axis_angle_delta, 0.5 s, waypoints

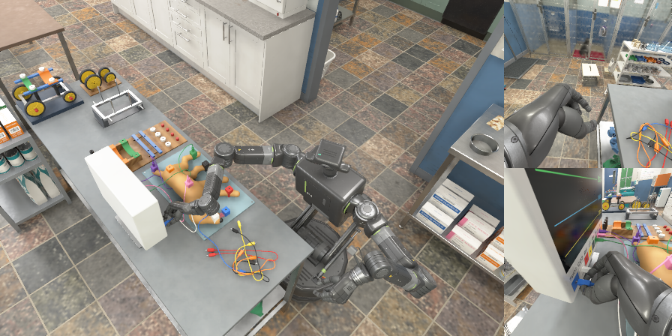R 715 -341 135, 68 -7 -73, -1 -100 9, 0, tips 14 37 124, 16 59 125, 6 44 66, -10 40 59, -21 40 53. L 501 302 252, 23 -62 -75, -94 -34 -1, 9, tips 15 -30 124, 15 -64 125, 6 -43 74, -10 -40 66, -22 -39 60. Base. Camera 1029 447 1446, -47 -45 -76, -73 68 5

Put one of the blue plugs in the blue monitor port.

right position: 0.9 0.6 -0.3; rotation: 0.15 -0.13 0.98 0.2; thumb: 0.5 2.5 -1.1; index: 0.5 -2.5 -1.2; middle: 0.0 0.0 -0.3; ring: 0.0 0.2 -0.3; little: 0.0 0.1 -0.2
left position: 0.0 0.0 0.0; rotation: 0.49 0.87 -0.07 0.1; gripper: 1.0; thumb: 0.0 0.1 0.0; index: 0.0 -0.1 0.0; middle: 0.0 0.0 0.0; ring: 0.0 0.0 0.0; little: 0.0 0.0 0.0
base: 0.0 0.0 0.0
